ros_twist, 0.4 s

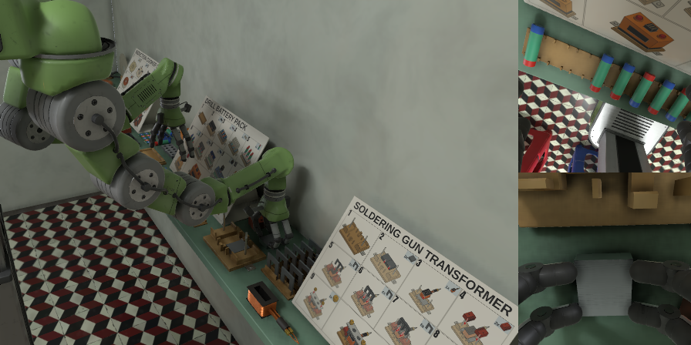R 579 -38 9, 0 0 -100, -2 100 0, 37, tips 18 -27 130, 18 26 130, -18 26 130, -18 -26 130. L 439 371 150, 0 0 -100, 39 -92 0, 126, tips 18 74 147, 18 -74 147, -18 -74 147, -18 74 147. Base. Camera -22 -911 787, 47 75 -47, 86 -51 6

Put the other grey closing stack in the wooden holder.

right_twist: {linear: {x: 0.001, y: -0.001, z: 0.061}, angular: {x: 0.00, y: 0.00, z: 0.00}}
right_gripper: {position: 0.022}
right_thumb: {thumb_x: 0.000, thumb_y: 0.005, thumb_z: -0.002}
right_index: {index_x: 0.000, index_y: -0.010, index_z: -0.005}
right_middle: {middle_x: 0.000, middle_y: -0.010, middle_z: -0.005}
right_ring: {ring_x: 0.000, ring_y: 0.008, ring_z: -0.005}
left_twist: {linear: {x: 0.001, y: 0.000, z: 0.000}, angular: {x: 0.00, y: 0.00, z: 0.00}}
left_gripper: {position: 0.126}
left_thumb: {thumb_x: 0.000, thumb_y: 0.000, thumb_z: 0.000}
left_index: {index_x: 0.000, index_y: 0.000, index_z: 0.000}
left_middle: {middle_x: 0.000, middle_y: 0.000, middle_z: 0.000}
left_ring: {ring_x: 0.000, ring_y: 0.000, ring_z: 0.000}
cmd_vel: {linear: {x: 0.000, y: 0.000}, angular: {z: 0.000}}
